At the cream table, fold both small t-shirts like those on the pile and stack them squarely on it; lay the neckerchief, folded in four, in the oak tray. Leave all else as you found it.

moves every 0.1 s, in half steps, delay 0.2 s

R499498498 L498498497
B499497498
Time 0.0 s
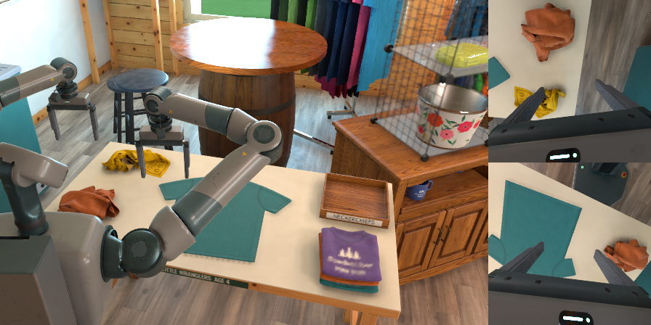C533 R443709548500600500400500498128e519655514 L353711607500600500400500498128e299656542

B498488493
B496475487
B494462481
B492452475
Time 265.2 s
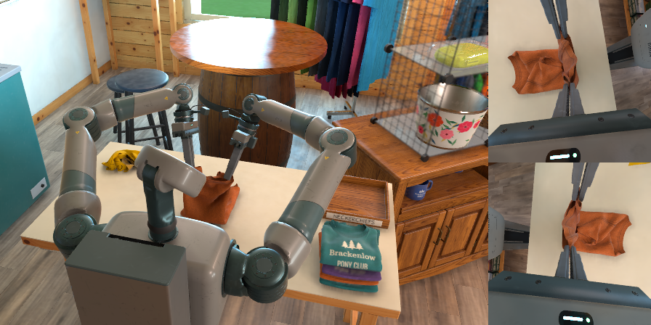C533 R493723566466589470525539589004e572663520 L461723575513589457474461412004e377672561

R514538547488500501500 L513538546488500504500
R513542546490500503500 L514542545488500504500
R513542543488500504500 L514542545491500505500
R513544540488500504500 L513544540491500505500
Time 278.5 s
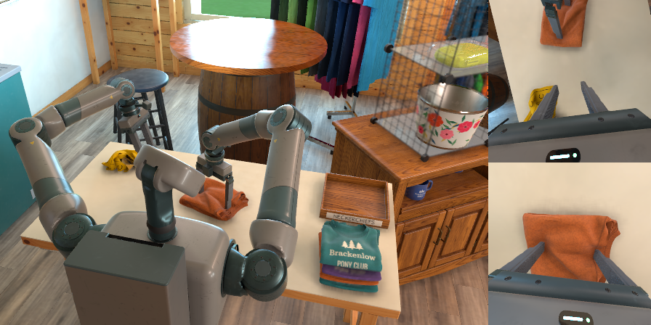C533 R480757580498600502575503434126e538650528 L418724601526596493469501405057e342674546

R500500500500544500500
R502500499501544502500
R502500499501544502500
R500502497500544500500
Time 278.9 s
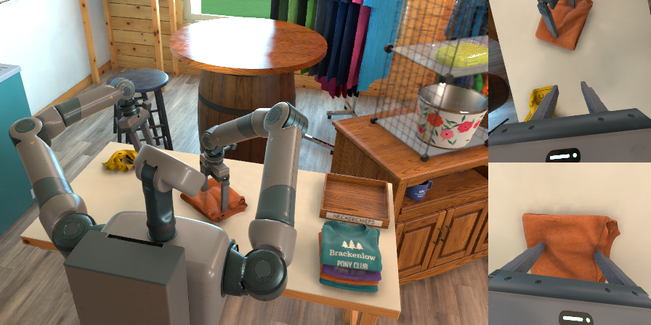C533 R480757580498600502555502416126e535648527 L418724601526596493469501405057e342674546

R500500497500544500500
R500500497500544500500
R500500497500544500500
R500502497500544500500
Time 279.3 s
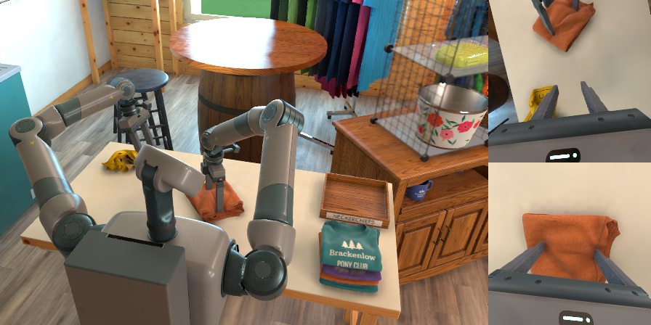C533 R480757580499600502531502405126e532645526 L418724601526596493469501405057e342674546

R500502497500544500500
R502500499500544500500
R502500499501544502500
R502502499501544502500
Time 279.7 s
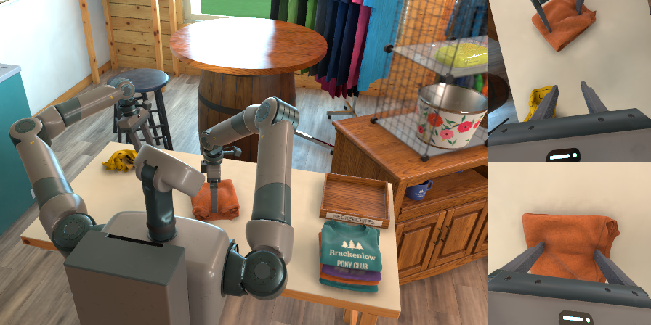C533 R480757579500600502504502400126e528643525 L418724601526596493469501405057e342674546

R500502497500542500500
R500500497500536500500
R500500497500526500500
hold
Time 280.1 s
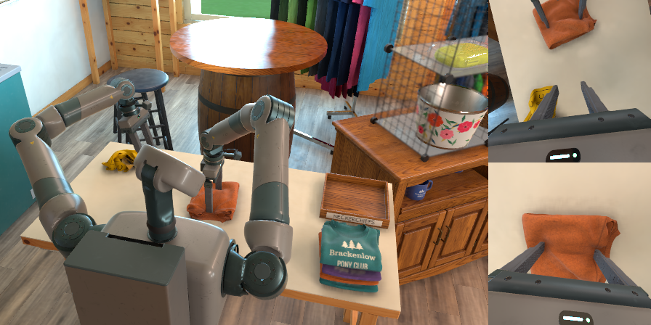C533 R480757580500600502478502402126e525641524 L418724601526596493469501405057e342674546

R502502499500506500500
R502500499
hold
hold
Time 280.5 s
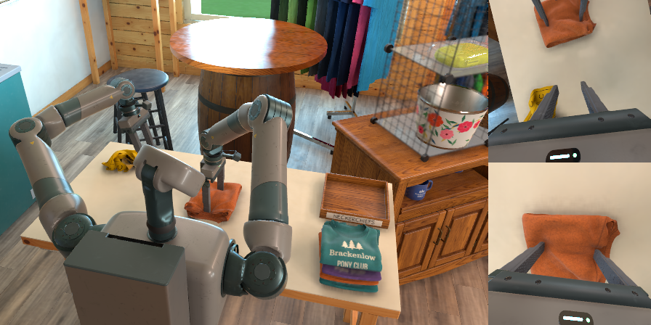C533 R480757580500600502469502405126e523640524 L418724601526596493469501405057e342674546

hold
R500486497 L502496496
R502470499 L504496495
R502448499502500499500 L504496492
R502434499 L505498491
R500436497502494499500 L507498489
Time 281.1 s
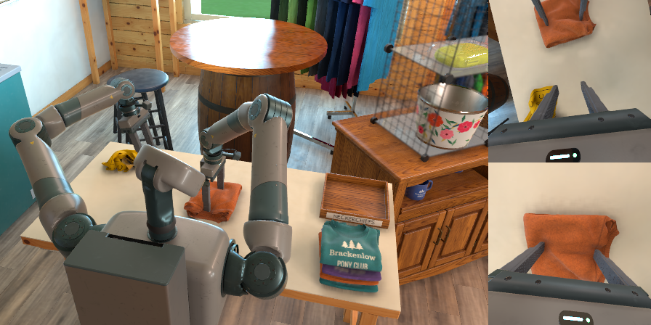C533 R480756580500600502469502405126e523639523 L418724601526596493469501405057e342674546

R500448497500486500497 L507498489
R503464498500474500500 L509498488500498500500
R503470498501464502500 L509498488
R505474496501458502500e539514505 L507498487500496500500
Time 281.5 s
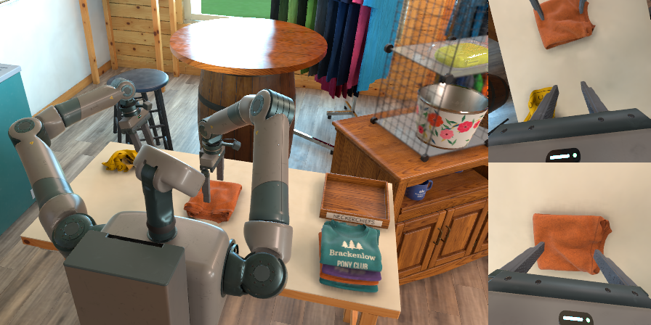C533 R480745580501600503472503404126e524634520 L419724600526596493469501405057e342674546

R505478494501456502500e550522509 L507498487
R508480491500456500500e549524510 L509500485
R509482493500456500490 L510500487500498500500
R509484493501456502500 L510500487500496500500
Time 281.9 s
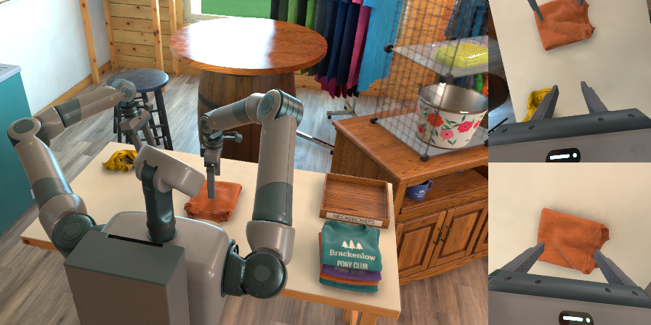C533 R480741579500600503495503400123e531635519 L420724598526596493471501404057e341674545

R508484491501456502497 L509500485
R510486490500456503500 L512500486501496502500
R511488489498456501497 L512500486
R513490490500456500500 L512500486498496501500
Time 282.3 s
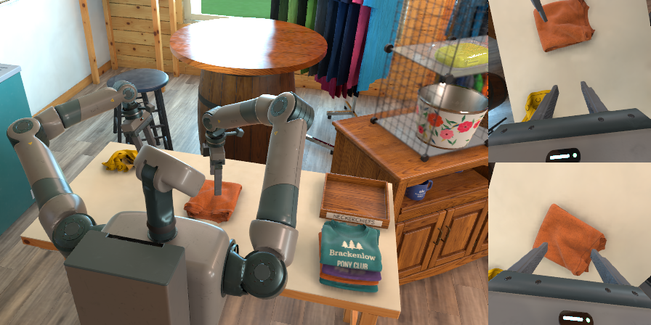C533 R481738578498600503522504403110e538636520 L422725596526596494473501404057e341674545

R513490490501456502497 L512500486
R511488489501456502500 L511500484500496500500
R511490489501456502496 L512500483
R511492489501456502500 L515500483501498502500
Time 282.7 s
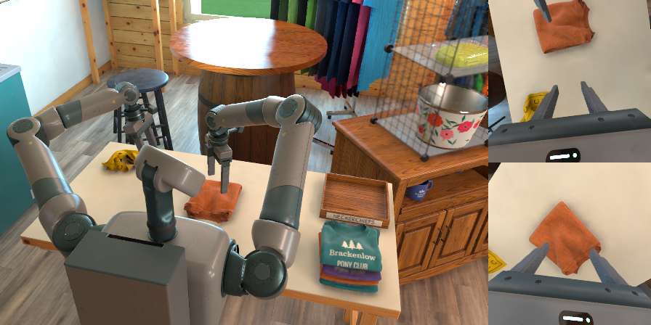C533 R483736577497600503548504412104e543638520 L424725594526596494475501403057e341674545

R511492489501456502497 L515500483500498500500
R511494489501456502500 L515500483500498500500
R510492490503456500497 L515500483
R511494489506456501500 L515500483501498502500
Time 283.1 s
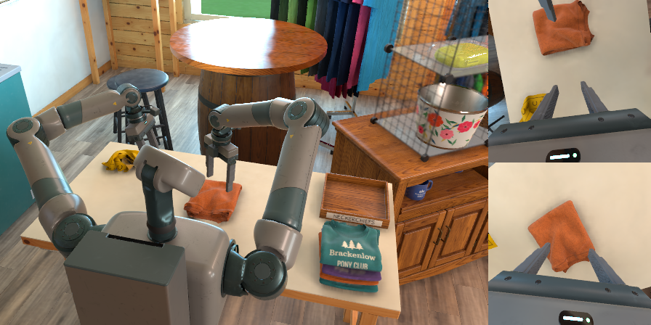C533 R485735575495600502570505428097e549640519 L426725592525597495476501403057e341674545

R511492489506456501497 L517502482
R512494486507456502500 L517502479e507492502
R512494486507458502500 L518502481
R510494490504470502500 L512500486502500499500
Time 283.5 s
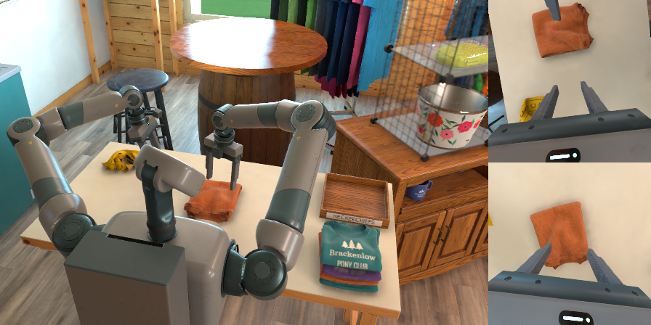C533 R487734574494600503586507450091e553642519 L428726589525597495477501403057e341674545

R505496494
L502498496
hold
hold
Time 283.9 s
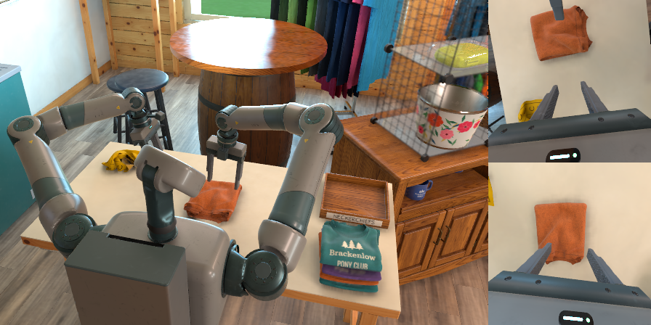C533 R489733572492600504594509468091e558643518 L430726587525597496477502403057e341673545

R507496492503486500497 L508498491
R510496487506470501494 L515500486501500502500
R513494485507458502500 L520502480
R513496485507456502497e528512494 L521502478
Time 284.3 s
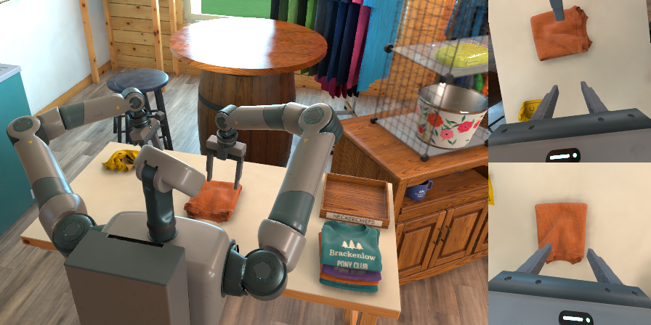C533 R488733572492600504595509470088e558644518 L430726587526597496477502403057e342673545

R513496485507456502500 L522504480
R511496484506456501497 L522504480503498500500
R511496484506456501500 L521504478
R509496483506456501497 L521504478
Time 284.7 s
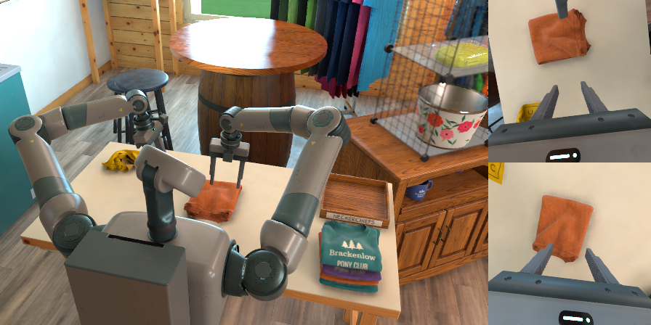C533 R490733570490599506599510496082e563645516 L434727583525597497478502403057e343672546

R509496483507456502500 L523504477
R509496485507456502497 L524504479
R506498485507456502500 L524504479
R506500485507456499500 L524506479503498500500
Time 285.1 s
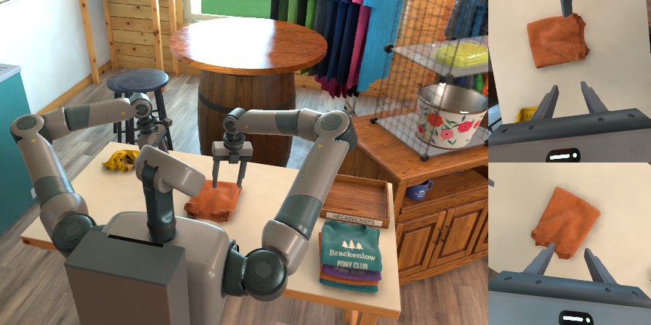C533 R492732567488599507597510523076e569648515 L437728580525597498478504402057e344672546

R505500486509456498500 L524506479
R505500486510458500495 L524506479
R505502486510458500500 L524506479502500499500
R503504485510458500497e519514495 L526508478502500499500
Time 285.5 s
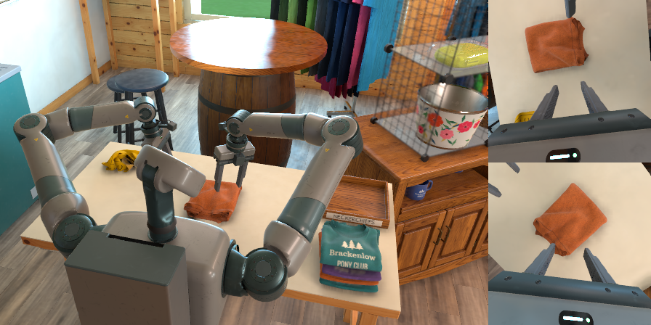C533 R493732565485599508587509549073e573651514 L442730577524597499479504402057e346671548

R503506485512456499500e516512495 L527508479
R503504485512456499497 L527508479503500500500e517494509
R503506485512456499500 L528510478e520492510
R503508485510458500497 L528510478503500500500
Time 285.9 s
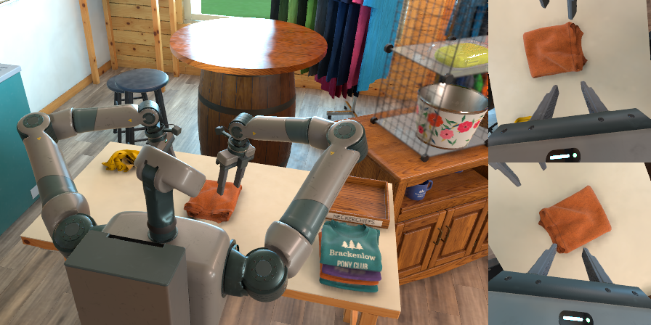C533 R493733563483598510571505570065e576653513 L446731573525597500479505402057e348671549

R502510486510458500500 L528512478502498499500
R502510486510458500497 L528512478
R499510486512456499500 L528512478503498498500
R501510484512458499500 L528512478
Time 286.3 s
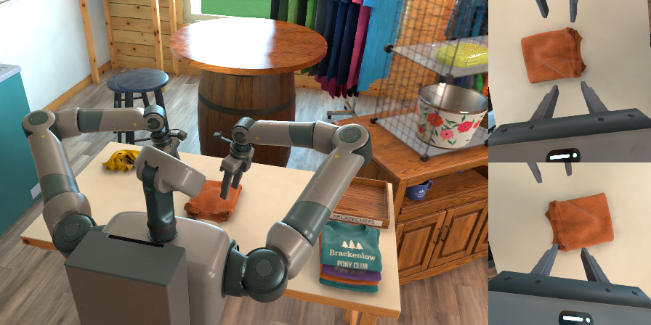C533 R494735561481597512550499587059e580656512 L451733570525597502480507402057e351670550

R499508486509464498500 L525510480
R500506490506472498500 L519508485
R501502494504484499500 L511504491
L505500494
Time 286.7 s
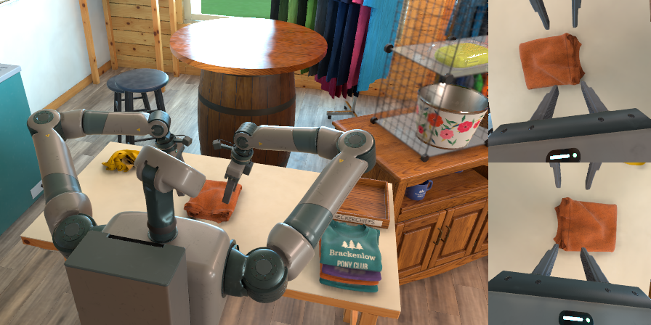C533 R494737559479597513526493596056e583660511 L456736567526597503481508402057e354670552

hold
hold
hold
R496508495 L502510493
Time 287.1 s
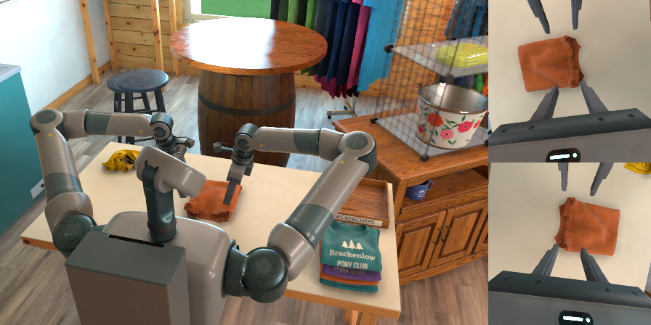C533 R494737558478597514519491598056e584661511 L457737566526597503481508402057e356670553

R493520491500500500505 L504520489503500500504
R491536485 L507536482
R489544483500500500504e494514512 L508544481503500500504
R489546483 L508550481503500500500
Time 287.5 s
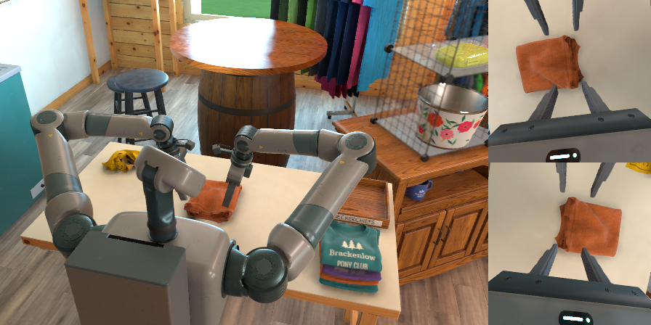C533 R493739557478597514519491598061e584661511 L458739565526597504481509402061e356671553

R490544487503500500500 L506548485
R493542491 L504544489e506516508
R495538494 L502540493e508516507
R498536494 L504536495
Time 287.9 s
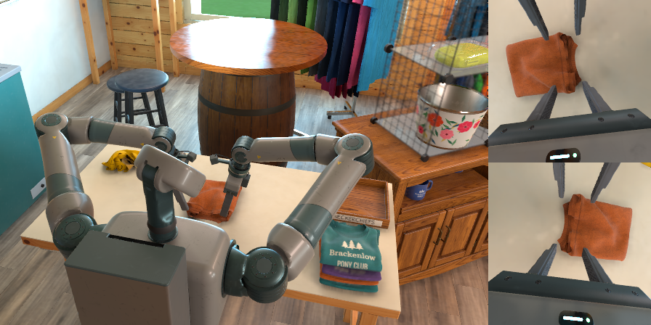C533 R491747555478597514520490598065e583664513 L459748562525597505481510402065e357674555

R499532496 L501532494
R500526497 L500524497
R499518498 L500516497
L499508498
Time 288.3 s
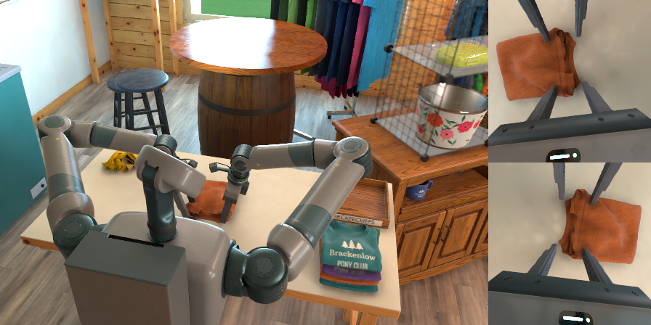C533 R491754555478596515520490598065e582667515 L459754561525597505480510402065e358677556

hold
hold
hold
hold
hold
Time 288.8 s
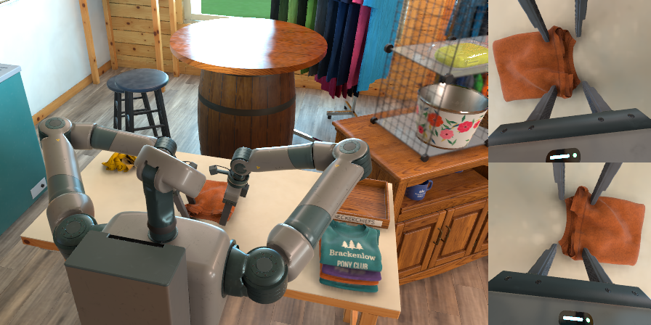C533 R491756555478596515520490598065e582669516 L459756561526597505481510402065e358678556

hold
L499500498
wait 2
R500500497 L500500497
R502502499 L503502498
R502506499 L505504496502500499500
R500506500502500499500 L503506498
R499506498 L502506496503500500500
R496506498503500498500 L502506499503500500500
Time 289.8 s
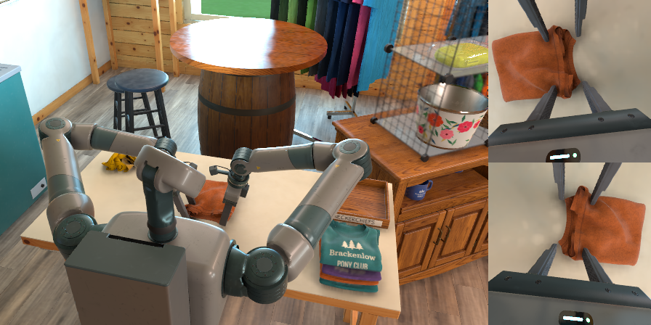C533 R491756555478596515520490598065e582669516 L459757561526596505481511402065e358679556

R499506498 L503504498
R499506498 L502504499502500499500
R500508503501500502494 L503504500502500499494
R501506504503500500500 L502504503
